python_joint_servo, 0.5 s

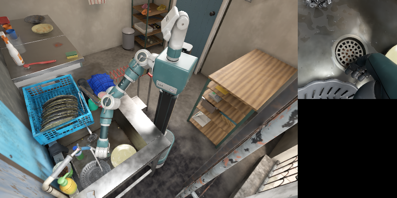R joints 46 19 -88 37 -115 60 20, 534 -224 48, 50 -5 -87, -86 -20 -48, 63, tips 15 11 124, 21 88 125, 4 89 125, -12 90 122, -29 60 109. Torso joints 732. Base. Camera 771 194 1251, -61 -26 -75, -48 87 9
arm.servo_j([0.799, 0.336, -1.530, 0.652, -2.006, 1.047, 0.345])
arm.gripper.move(0.063)
arm.move_thumb(0.015, 0.011, 0.124)
arm.move_index(0.021, 0.088, 0.125)
arm.move_middle(0.004, 0.089, 0.125)
arm.move_ring(-0.012, 0.090, 0.122)
arm.move_little(-0.029, 0.060, 0.109)
torso.move(0.732)
base.move(0.000, 0.000, 0.000)

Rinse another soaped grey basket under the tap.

arm.servo_j([0.816, 0.417, -1.565, 0.828, -2.084, 1.044, 0.451])
arm.move_middle(0.004, 0.090, 0.125)
arm.move_little(-0.026, 0.053, 0.107)
